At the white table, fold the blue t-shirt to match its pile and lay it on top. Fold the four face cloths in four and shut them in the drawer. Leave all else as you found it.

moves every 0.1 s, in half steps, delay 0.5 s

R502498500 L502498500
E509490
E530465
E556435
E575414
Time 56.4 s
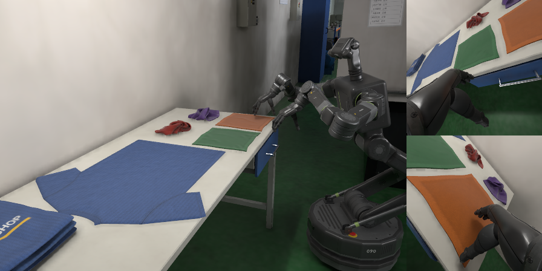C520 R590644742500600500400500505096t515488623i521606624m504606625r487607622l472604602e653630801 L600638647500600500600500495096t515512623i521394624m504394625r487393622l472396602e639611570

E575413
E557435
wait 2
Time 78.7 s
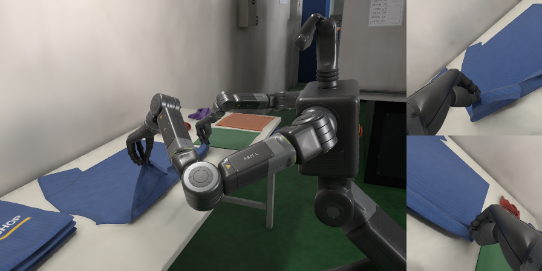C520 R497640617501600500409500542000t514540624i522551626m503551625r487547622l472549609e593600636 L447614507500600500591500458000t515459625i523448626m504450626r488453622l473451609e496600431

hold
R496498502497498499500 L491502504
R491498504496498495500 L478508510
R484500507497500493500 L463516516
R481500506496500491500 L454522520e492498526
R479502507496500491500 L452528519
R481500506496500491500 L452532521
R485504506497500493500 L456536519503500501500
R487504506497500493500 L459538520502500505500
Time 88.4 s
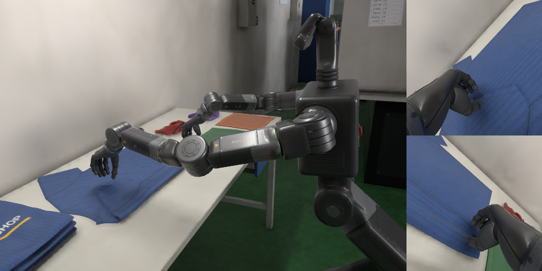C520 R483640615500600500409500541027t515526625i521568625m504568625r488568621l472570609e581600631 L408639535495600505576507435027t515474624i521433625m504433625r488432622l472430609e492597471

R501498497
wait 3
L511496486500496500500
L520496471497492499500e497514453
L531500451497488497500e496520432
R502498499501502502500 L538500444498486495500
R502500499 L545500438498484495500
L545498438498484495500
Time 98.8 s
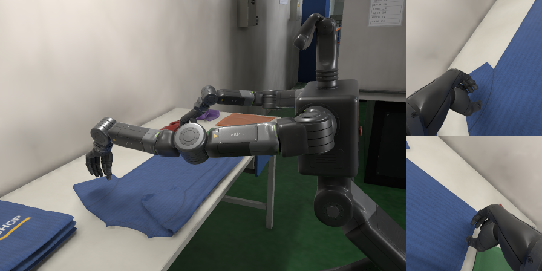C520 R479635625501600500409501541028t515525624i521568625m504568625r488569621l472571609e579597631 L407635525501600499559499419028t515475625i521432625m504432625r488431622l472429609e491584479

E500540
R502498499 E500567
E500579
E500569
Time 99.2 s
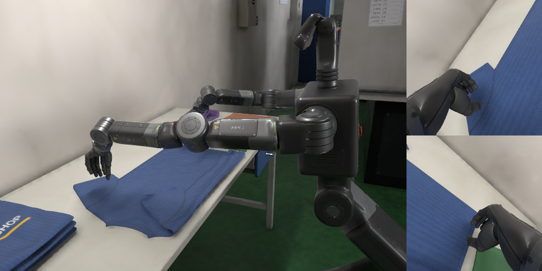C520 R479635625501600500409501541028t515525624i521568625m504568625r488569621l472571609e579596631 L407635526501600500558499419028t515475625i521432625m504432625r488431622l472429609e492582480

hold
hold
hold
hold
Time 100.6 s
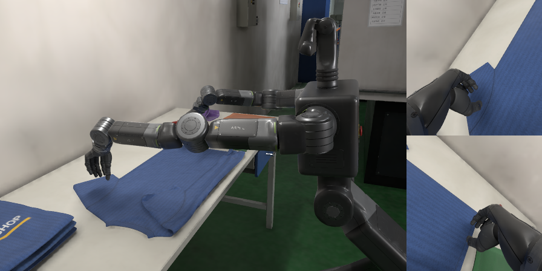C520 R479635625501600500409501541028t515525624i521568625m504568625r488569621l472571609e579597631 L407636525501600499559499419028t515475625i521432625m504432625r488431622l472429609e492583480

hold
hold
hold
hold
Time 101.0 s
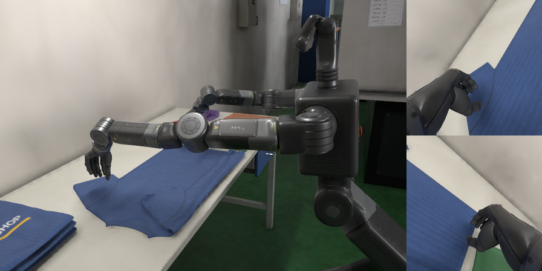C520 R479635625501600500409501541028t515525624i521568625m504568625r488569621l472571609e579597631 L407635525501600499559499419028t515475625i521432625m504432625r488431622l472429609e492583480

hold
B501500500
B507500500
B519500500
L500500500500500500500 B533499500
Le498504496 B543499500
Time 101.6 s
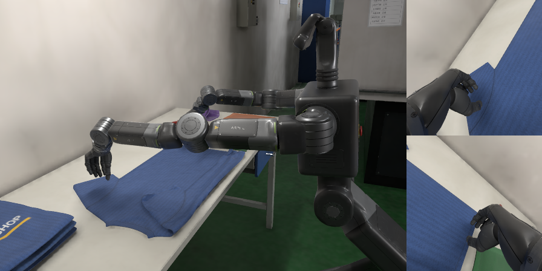C520 R479635625501600500409501541028t515525624i521568625m504568625r488569621l472571609e579597631 L407635525501600499559499419028t515475625i521432625m504432625r488431622l472429609e492583480

B548499500
L500500500 B548500500
B543500500
B533500500
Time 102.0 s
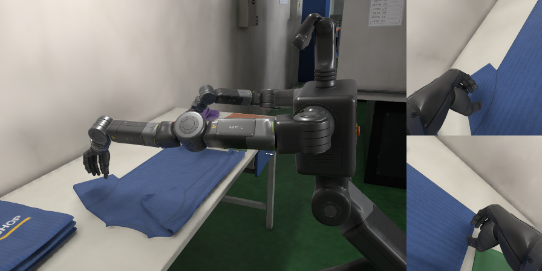C520 R476634627500600500409500541028t515525624i521568625m504568625r488569621l472571609e576597632 L404634527500600500559500419028t515475625i521432625m504432625r488431622l472429609e489583482

B520499500
hold
hold
hold
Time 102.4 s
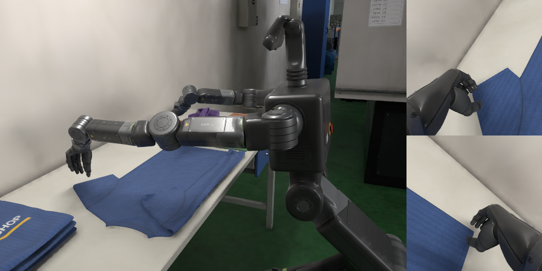C520 R454636637501600500409501541028t515525624i521568625m504568625r488569621l472571609e555597642 L382636537501600499558498419028t515475625i521432625m504432625r488431622l472429609e467584490

hold
hold
hold
hold
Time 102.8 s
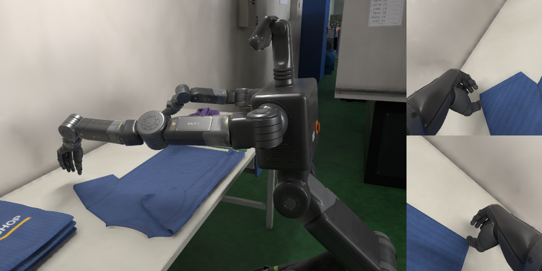C520 R450635639501600500409501541028t515525624i521568625m504568625r488569621l472571609e550597644 L377636539501600499558499419028t515475625i521432625m504432625r488431622l472429609e462583492

hold
hold
hold
R505506498 L505506498
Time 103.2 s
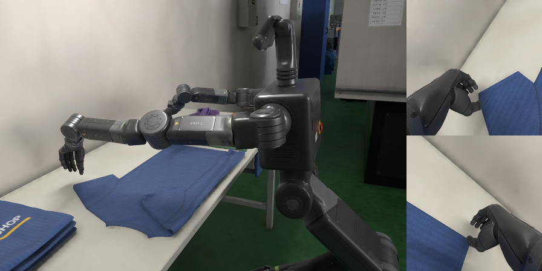C520 R451635638501600500409501541028t515525624i521568625m504568625r488569621l472571609e550597644 L378636539501600499559499419028t515475625i521432625m504432625r488431622l472429609e463584492

R510516493 L508516499500502500500
R518526492 L510526498
R524532489 L511530500501504502500
R526538489 L511536500501504502500
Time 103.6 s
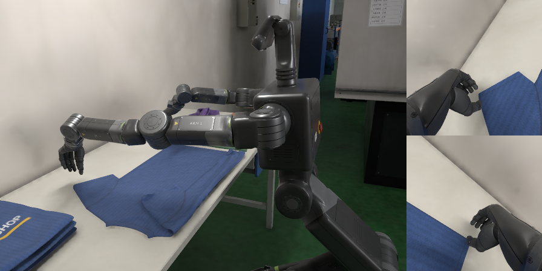C520 R451635638501600500409501541028t515525624i521568625m504568625r488569621l472571609e550597644 L378635539501600499558499419028t515475625i521432625m504432625r488431622l472429609e463584492

R525538487 L511536500501504502500
R519530489501500502500 L511528500
R515520494 L508520499502502499500
R509508496 L505510498
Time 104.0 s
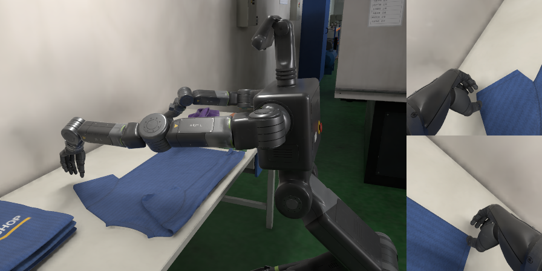C520 R454640637501600500409501541028t515525624i521568625m504568625r488569621l472571609e553599645 L379640539501600499557499418028t515475625i521432625m504432625r488431622l472429609e463588491

hold
hold
R501498497
hold
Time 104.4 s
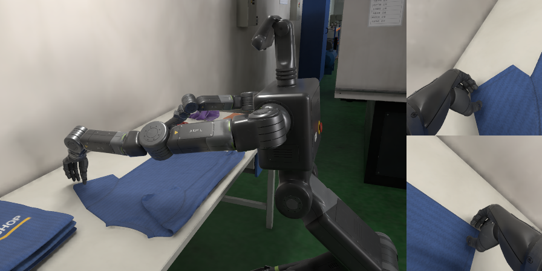C520 R457647636500600500409500541028t515525624i521568625m504568625r488569621l472571609e556602645 L380647539500600499556499417028t515475625i521432625m504432625r488431622l472429609e463592489

hold
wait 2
R502502499 L505502498
R502512499 L505512498
R502516499 L505516498
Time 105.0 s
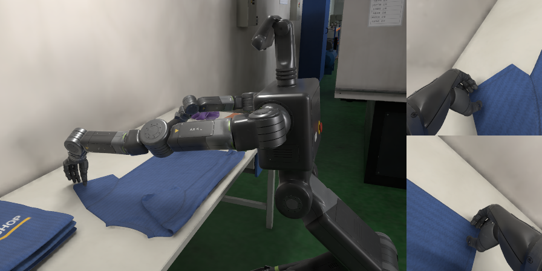C520 R458648635500600500409500541028t515525624i521568625m504568625r488569621l472571609e557602646 L380648539501600500555500417028t515475625i521432625m504432625r488431622l472429609e464590492

R501512497 L506512499
R501506497 L506506499
R502504499
R502504499 L505502496
Lt501500500
Lt501500500
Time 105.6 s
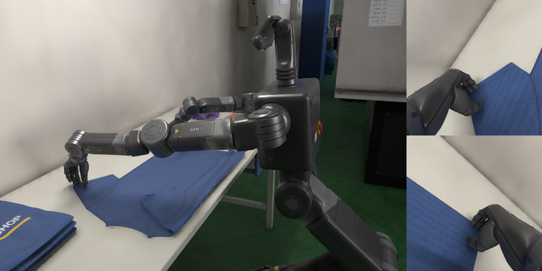C520 R458650635500600500409500541028t515525624i521568625m504568625r488569621l472571609e558603645 L380650539500600500555500417028t515475625i521432625m504432625r488431622l472429609e464591493

Rt501499501 L504502498
Lm501499501
Li500500501
Rt501503500i500497500m500496500r500496500l500496500 L503502497t501496500i500503500m500503500r500505500l500504500
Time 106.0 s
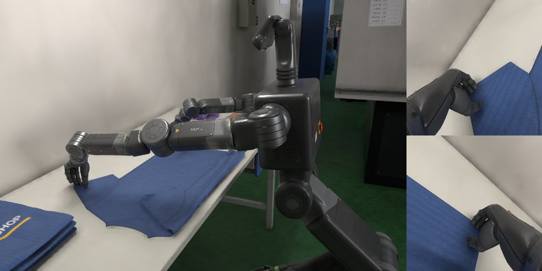C520 R458651635500600500409500541028t515525624i521568625m504568625r488569621l472571609e557604645 L381651539500600500555500417028t514474624i521432625m504432625r488431622l472429609e464591494

R505504498t500505500i500496500m500495500r500495500l500495500 L504504494t501495500i500505500m500505500r500506499l500505500
R507504497t500505500i500496500m500495500l500495500 Li500506500m500505500r500506499l500505500
R509504496t500505500i500496500m500495500r500495500l500494500 L504504494t500495500i500505500m500505500r500506500l500506500
R507504497t500505500i500496500m500495500r500495500l500494500 Li500505500m500505500l500506500
Rt500505500i500496500m500495500r500495500l500494500 Lt500496500i500506500m500505500r500505500l500506500
Rt500505500i500496500m500495500r500495500l500494500 Lt500495500i500505500m500505500r500506500l501506500
Rt500505500i500496500m500495500r500495500l500494500 Lt500495500i500506500m500505500l501506500
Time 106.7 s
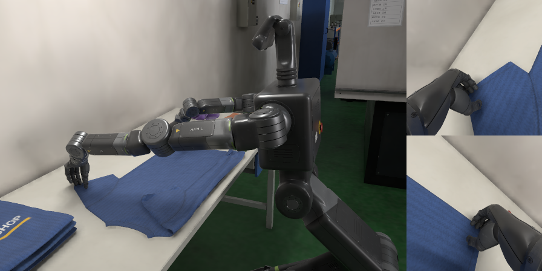C520 R458651635500600500409500541024t515527625i521566625m504565625r488566622l472568609e557603645 L381651539500600500555500417023t515472624i521434625m504434625r488435622l472432609e464591494

Rt500506500i500495500m500495500r500495500l500494500 Lt500495500i500506500m500505500r500505500l500506500
Rt500506500i500495500m500495500r500495500l501494500 Lt500494500i500506500m500505500r500506500l500506500e503484523
Rt500507500i500495500m500495500r500495500l501494500 Lt500494500i500506499m500505500r500506500l500506500
Rt501508500i500495500m500495500r500495500 Lt500493500i500506499m500505500r500505500
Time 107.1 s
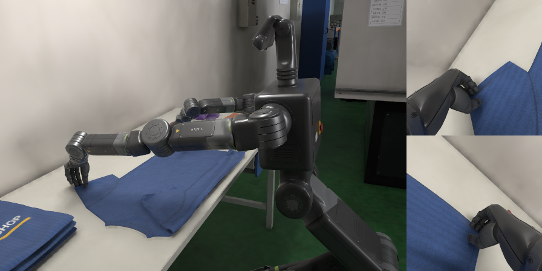C520 R459651635500600500409500541013t515532625i521561625m504559625r488560622l472561609e558604646 L381651539501600500555500417013t515468625i521440626m504441625r488441622l472439609e464591493

Rt501504499i500494500m500494500r500495500 Lt500496499m500506500
Ri500494499m500494499r500496500 Lt501485495i499508497m500504498
Rt501510497m500496498 Lt503468486i498516493m501508495
R505506498t503527490i499489495m501494496 L498500495t506455476i497523489m501511493e496530462
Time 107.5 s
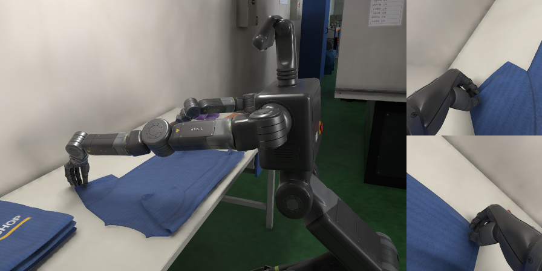C520 R459651635500600500409500541003t514537625i521556625m504554626r488554622l472554610e558604646 L381651539500600500555500417002t515464625i521447626m504446625r488448622l472447610e464590495

R507504497t505542481i498482491m501490494 L502494490501498502500t506453474i497524488e489558422
Rt507548474i497477488m502487492 L512494488500498500500e494558413
R505502498t507546474 L516488486e498538437
R510500498 L517482488500496500500t507454474m500512493e499526454
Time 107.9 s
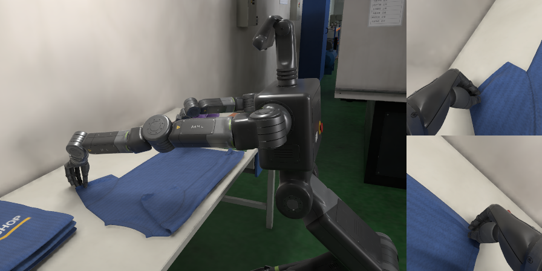C520 R459650635500600500409499541000t514536626i521552626m504550627r487548622l473549610e558604646 L381651539500600500555500417000t515464626i521450626m504450626r488453622l472451610e464588496

R513496499 L521464484501492502500e499520439
R514492496 L529450476501488502500e502518425
R513488494 L538448472501486502500e505514423
R509488496 L544448476501484502500
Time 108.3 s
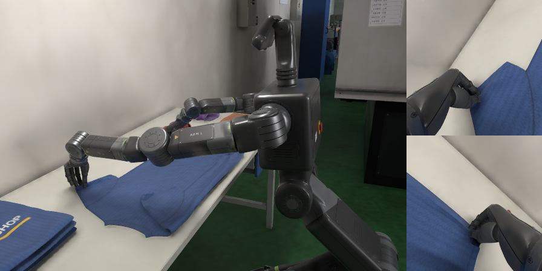C520 R459650634500600500409500541000t513540625i521553626m501550626r488547622l473549610e559603646 L381650538500600500556500417000t514462626i522450625m505450625r488453622l472451609e463596485

R507486497502500504500 L545448478503482501500
R505488498 L546452480503482501500
R505488498502500505500 L546452480503482503500
R505486498502500505500 L546454480504480505500
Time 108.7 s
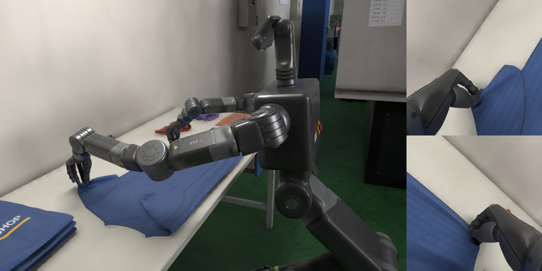C520 R461650634500600500409500541000t513541625i521553626m501551626r488547622l473549610e560603646 L385644535499600500560500420000t515461626i522450626m509450626r488453622l472451609e463601471

R509486496502500505500 L547452477506478504500
R511484495502500505500 L548454479506480504500
R515484494503500507500 L549456478504478505500
R516482493503500507500 L551458477504478505500
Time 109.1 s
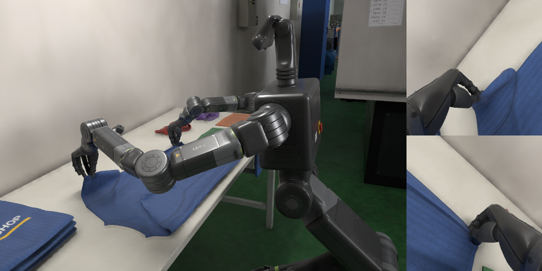C520 R462648633499600501409498542000t513542625i521553626m501551626r488547622l473549610e561602647 L394634530498600501570502428000t515461626i522450626m509450626r488453622l472451609e465603457

R518482492503500507500 L551458477504478505500
R520482491503500507500 L549462478502478505500
R518486492502500505500 L540470482502480505500
R513488494502500504500 L527478488502486504500e502490486
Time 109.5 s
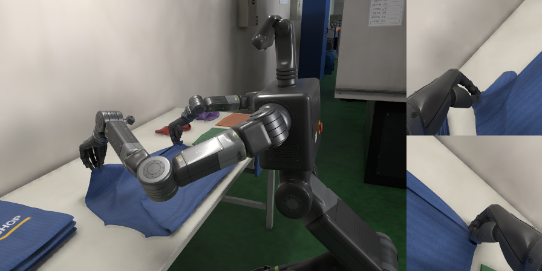C520 R464645633494600503409493542000t512542625i521553626m501551626r488547622l473549610e565602648 L404624525493600504580508441000t515461625i522450626m508450626r488453622l472451609e468603445

hold
hold
hold
hold
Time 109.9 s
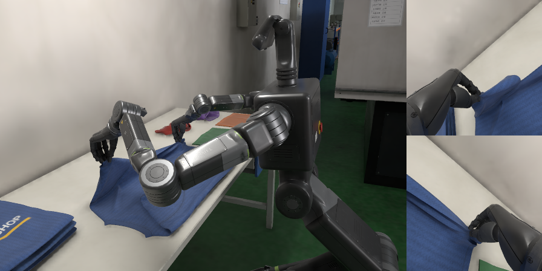C520 R467642631489599505410488541000t512542625i521553626m501551626r488547622l473549610e568601649 L413617521489599505587513453000t515461625i522450626m508450626r488453622l472451609e470602440

L504496498
hold
hold
hold
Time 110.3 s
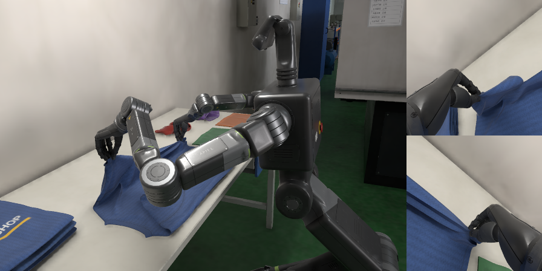C520 R468641631488599506410486541000t512542625i521553626m501551626r488547622l473549610e569601650 L416615520487599505590514459000t515461625i522450626m508450626r488453622l472451609e470601438

hold
hold
hold
hold
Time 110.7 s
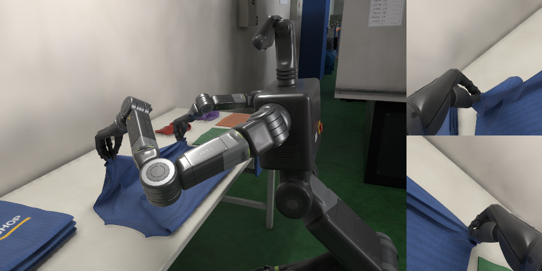C520 R468641631488599506410486541000t512542625i521553626m501551626r488547622l473549610e569601650 L416614520487599505590514459000t515461625i522450626m508450626r488453622l472451609e470601438

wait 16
L502498499
hold
hold
hold
B492500500
B477500500
B461500500
B452500500
B454500500
B464500500
B483500501
hold
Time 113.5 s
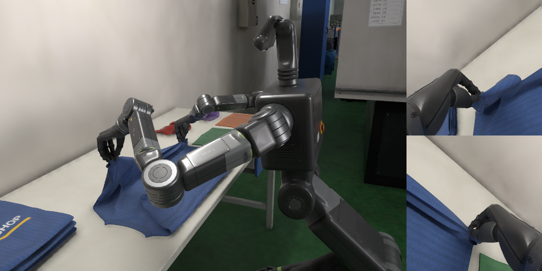C520 R472642629488599505410487541000t512542625i521553626m501551626r488547622l473549610e573601648 L420616518488599505590513458000t515461625i522450626m508450626r488453622l472451609e473601437

hold
hold
hold
hold
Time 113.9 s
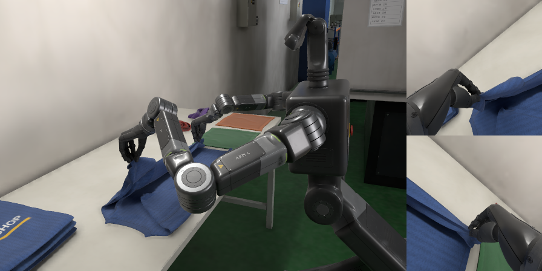C520 R491639621487599506410486541000t512542625i521553626m501551626r488547622l473549610e589601641 L439613510486599506590515459000t515461625i522450626m508450626r488453622l472451609e490601429

hold
hold
hold
hold
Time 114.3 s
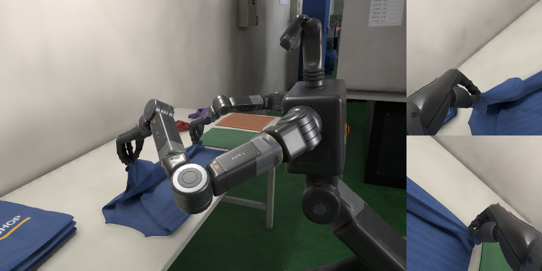C520 R488641622488599506410487541000t512542625i521553626m501551626r488547622l473549610e589601641 L436615511487599505590514459000t515461625i522450626m508450626r488453622l472451609e491601429

hold
hold
hold
hold
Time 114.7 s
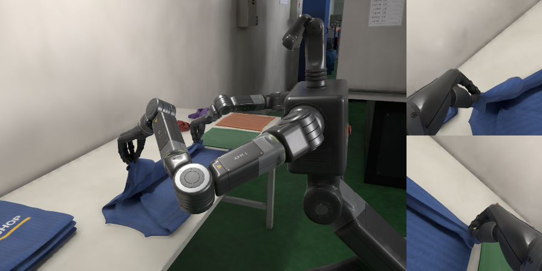C520 R489641622488599506410486541000t512542625i521553626m501551626r488547622l473549610e590601641 L437614510487599505590514459000t515461625i522450626m508450626r488453622l472451609e491601429

R502498499501500502500 L511506495501496502500
R505498498502500504500 L522514490501490502500
R507500497502500505500 L535524485501484502500
R508500494502500505500 L542528481502480504500
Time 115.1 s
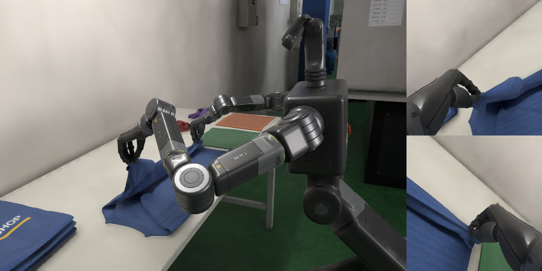C520 R489641621488599506410486541000t512542625i521553626m501551626r488547622l473549610e590601641 L437614510487599505590514459000t515461625i522450626m508450626r488453622l472451609e491601429

R508502494502500505500 L546534480502476504500
R509504496502500505500 L546538480501476502500
R507504497503500507500 L542538481501476502500
R507504497503500507500 L542542481500476500500
R509506496502500505500 L540542482500478500500
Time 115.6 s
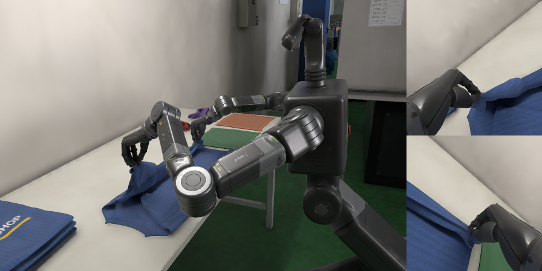C520 R489641621485599507410483541000t512542625i521553626m501551626r488547622l473549610e591602641 L441618508485599505593516466000t515461625i522450626m508450626r488453622l472451609e493603426

R509506496502500505500 L540544482500478500500
R507506497502500505500 L538544483500478500500
R507510497502500504500 L538544483499478498500
R507512497501500502500 L537544484498482496500e511518500
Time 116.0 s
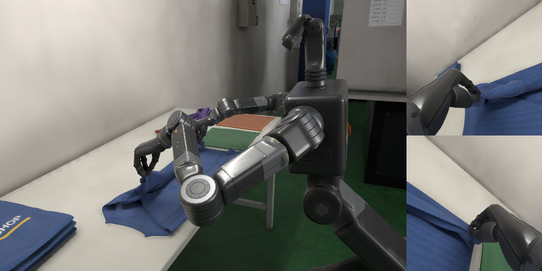C520 R490642621481598508411480541000t512542625i521553626m501551626r488547622l473549610e593602641 L449625505483598503596518480000t515461625i522450626m508450626r488453622l472451609e496607424

R505512498 L533546485500484496500e510516498
R505510498 L527538488500488496500
R505508498 L518526492500492496500
R504502498 L511512495
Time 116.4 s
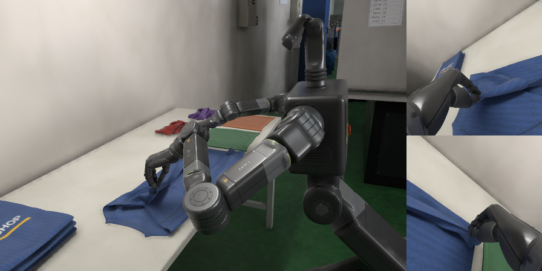C520 R491643620477597510412475540000t512542625i521553626m501551626r488547622l473549610e595604641 L457634501482598501598518496000t515461625i522450626m508450626r488453622l472451609e498612423

hold
hold
R502498499
hold
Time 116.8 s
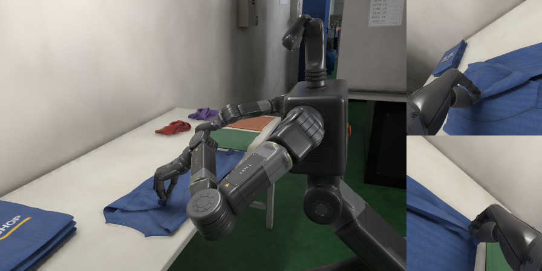C520 R492646620477597510412475540000t512542625i521553626m501551626r488547622l473549610e596605641 L464644498485599499599515508000t515461625i522450626m508450626r488453622l472451609e501616423

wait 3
R504498498498500496500 L504500498500500496500
R504498498496500491500t507537481i498480491m504489494r500502500l499502500 L504500500500500491500t505462479i497520490m497510494r500498500l499498500
R505498498494500487500t504515493i499495497m503499497r500508500l498509501 L506500499500498491500t502483492i498505497m496500498r500492500l499493500
R505500498494500487500t503493499i500508499m501511500r500512500l499514500 L506498499502498490500t501504498i499489500m497489499r500488500l499487500
R505500498494500487500t502487499i500513500m500513499r500516501l500516500 L506500499502500490500t501510499i500489499m498487500r500486500l500486500
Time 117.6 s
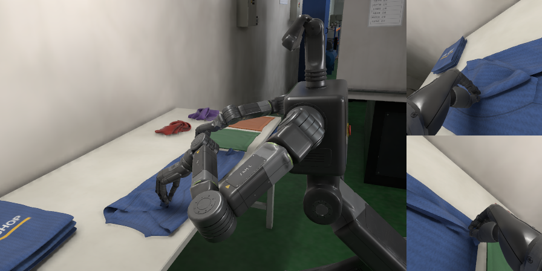C520 R493647619477597510412475540000t512542625i521553626m501551626r488547622l473549610e597605641 L465645498486599499599514509000t515461625i522450626m508450626r488453622l472451609e501616423

R505498498494500487500t502484500i500511499m500511499r500511500l501510499 L506500499500500491500t501513500i500487499m498488500r500489500l501490500
R505498498494500485500t500490500i500506499m500505499 L506500499500500491500t500509501i500492500m499494501l501494500
R505498498494500487500t500497501i500501500 L506500499501500488500i500497500m500499500
R509498496495500489500t500501500i500499500m500499500 L510498498501500488500t500500501i500501500
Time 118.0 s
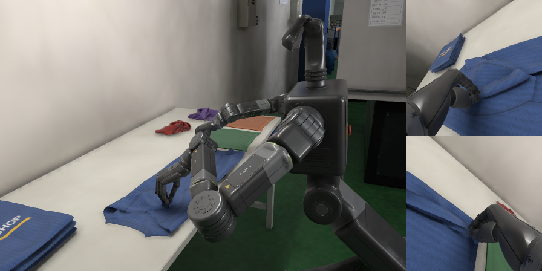C520 R494647619483598508411482541000t513542625i521554626m504554626r488552622l471555610e595604641 L466646498491600499599509510000t514460625i521447626m506447625r488448622l472447609e501616423

R514498492496500491500 L515498500500500489500t500499500m500501500
R519496489495500489500 L522498501501502488500
R526498489494500487500 L527498501502504484500
R527498488495500489500t500504499i500499500r500496500l500495500 L529498500502504486500
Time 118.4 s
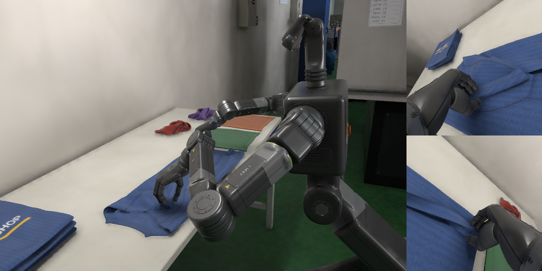C520 R495648619493600503409492542023t515528624i521566625m504565625r487565622l472567609e593603641 L467646498498600500600502510022t515471624i521434625m504435625r488436622l472434609e501616423

R528498485496500491500t500510497i499496499m500498499 L529498502500504489500
R530496484t501516495i499493498m500496499r500496500 L529496502499506494500
R530494484t500496501i500501500m500500501r500503500l501503500 L527490501501506497500
R526488489 L520482500500508500500e496486495
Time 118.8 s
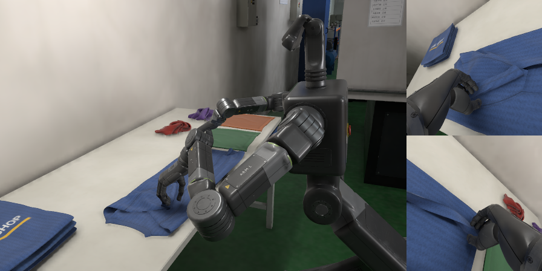C520 R498648617500600500409501542020t515529624i521565625m504565625r487565622l472567609e592602641 L471646498507600501599493509020t515471624i521436625m504436625r488435622l472433609e501617424

R518480492 L513474501501510502500e490476493
R511472495501500502500m500501500 L504470500499510503500e487472495
R507468495i500500501 L503470501500508504500e488474497
R505464498501500502500 L500468500500506504500e489474496
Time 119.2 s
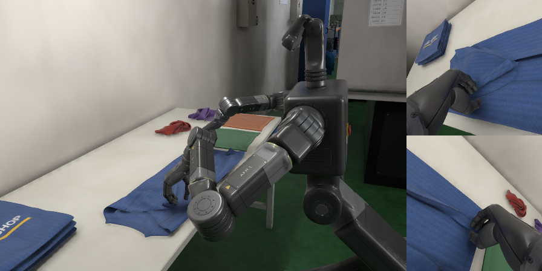C520 R505647614506600497409506542006t516540621i520560624m504562624r487561622l472563609e595601642 L477646499514599501599486505020t515471624i521436625m504436625r488435622l472433609e501617424

R504466498502500504500 L499470498500504504500e489474496
R502472499 L499476498500504504500e491476495
R502480499 L502482499e494482496
R502488499 Le497488497
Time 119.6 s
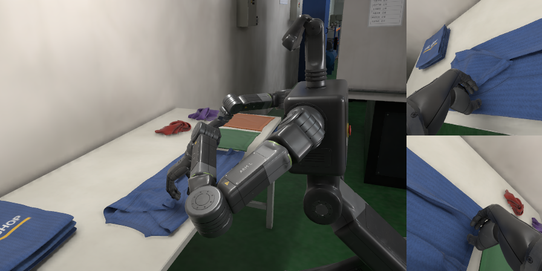C520 R507643613505600498409505542020t515530624i521564625m504564625r487565622l473566609e596599642 L479641499513599499599487499020t515471624i521436625m504436625r488435622l472433609e499613423

hold
hold
hold
L490498507501500502500
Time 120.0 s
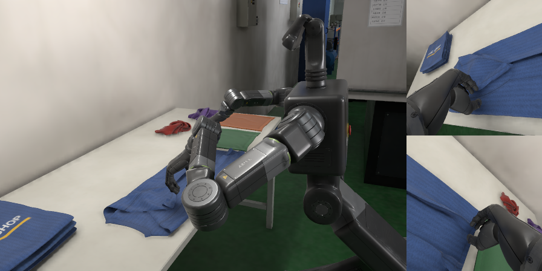C520 R507637613503600498409504542020t515529624i521564626m504564625r487565622l473566609e597597643 L478636499509600499599491496020t515471624i521436625m504436625r488435622l472433609e497607422

L475500518501498502500
L461504530
L449508538
L443512540503498501500
L444518538
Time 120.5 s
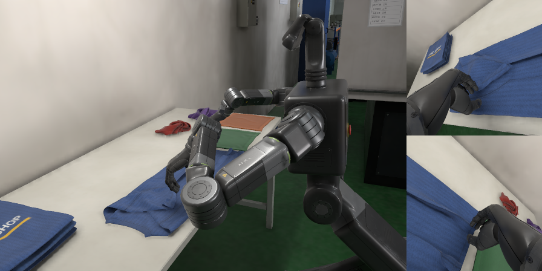C520 R508637613503600498409504542020t515529624i521564626m504564625r487565622l473566609e597597643 L478635499509600499599491496020t515471624i521436625m504436625r488435622l472433609e497606422

L451530533
L460538529
L480540515
L500534504
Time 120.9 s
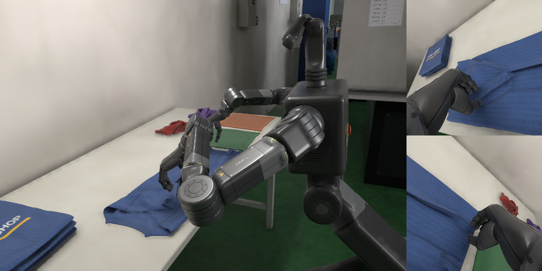C520 R508637613503600499409504542020t515529624i521564626m504564625r487565622l473566609e597597643 L471636504509600499600491497020t515471624i521436625m504436625r488435622l472433609e494608427

L513520499
L518506496
L525500498
L531498497e500498496
